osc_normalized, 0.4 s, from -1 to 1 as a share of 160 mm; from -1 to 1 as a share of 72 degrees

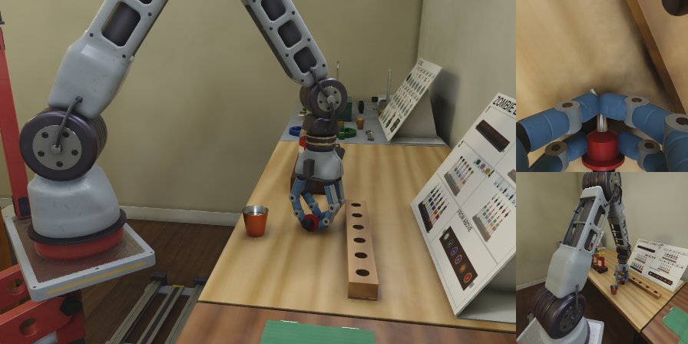R 731 -207 19, -1 -1 -100, 31 -95 0, 0, tips 18 -8 143, 18 5 142, -18 18 146, -18 -18 146. Base. Camera 148 -830 400, 54 78 -31, 82 -57 -1

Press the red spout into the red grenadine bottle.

[0.023, 0.043, 0.257, -0.034, 0.007, 0.128, 1.00, 0.000, 0.000, 0.000, 0.000, 0.000, 0.000, 0.000, 0.000, 0.000, 0.000, 0.000, 0.000, 0.000, 0.000, 0.000]
